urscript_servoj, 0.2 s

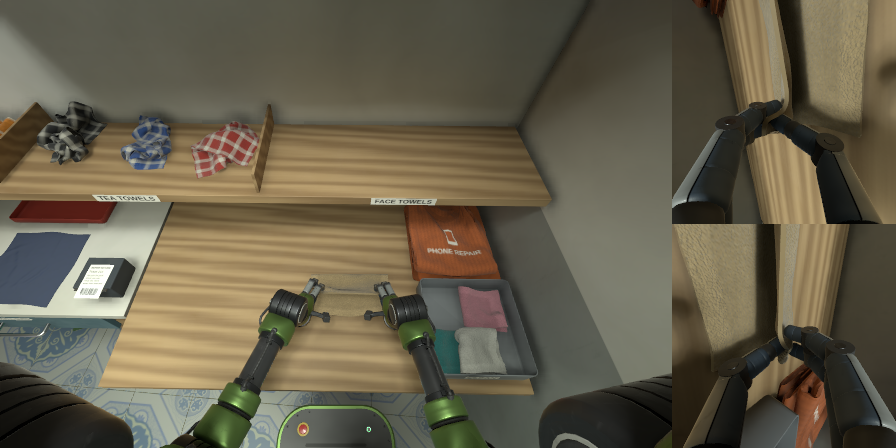R joints -10 -14 95 0 -69 -3, 490 -140 62, 77 18 -61, 59 14 79, 0, tips 0 -4 146, 12 8 147, -12 11 147. L joints -21 -10 92 1 -69 -3, 492 59 62, 73 -32 -61, -56 24 -80, 0, tips 0 -6 141, 12 -11 149, -12 -19 143. Torso joints 772. Base. Head 0 54. Camera 105 0 968, 58 0 -81, 0 -100 0
servoj([-0.1822, -0.2367, 1.6641, 0.0061, -1.2082, -0.0465]) # right
rq_move(255) # right
set_thumb([0.000, -0.004, 0.146]) # right
set_index([0.012, 0.008, 0.147]) # right
set_middle([-0.012, 0.011, 0.147]) # right
servoj([-0.3602, -0.1719, 1.6045, 0.0136, -1.2108, -0.0497]) # left
rq_move(255) # left
set_thumb([0.000, -0.006, 0.141]) # left
set_index([0.012, -0.011, 0.149]) # left
set_middle([-0.012, -0.019, 0.143]) # left
set_torso([0.772])
set_base([0.000, 0.000, 0.0000])
set_head([-0.0009, 0.9507])

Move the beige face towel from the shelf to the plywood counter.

servoj([-0.1942, -0.2778, 1.6416, 0.0048, -1.1459, -0.0342]) # right
set_thumb([0.000, 0.030, 0.121]) # right
set_index([0.012, -0.019, 0.130]) # right
set_middle([-0.012, -0.019, 0.131]) # right
servoj([-0.3857, -0.2074, 1.5772, 0.0084, -1.1484, -0.0238]) # left
set_thumb([0.000, -0.029, 0.123]) # left
set_index([0.012, 0.027, 0.128]) # left
set_middle([-0.012, -0.013, 0.141]) # left
set_base([0.000, 0.000, 0.0001])
set_head([0.0003, 0.9507])
